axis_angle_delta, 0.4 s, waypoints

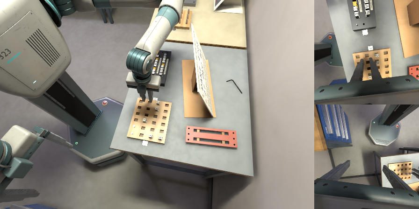R 393 -261 1074, 0 0 -100, 0 100 0, 128. L 464 132 871, -1 0 -100, 97 26 0, 22. Base. Camera 701 -162 1540, -24 38 -89, 89 44 -5

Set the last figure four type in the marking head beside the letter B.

right position: 0.0 -0.1 0.0; rotation: 0.98 -0.22 0.01 0.1
left position: 2.4 -8.3 -0.5; rotation: -0.77 -0.63 -0.11 0.4
base: 0.0 0.0 0.0
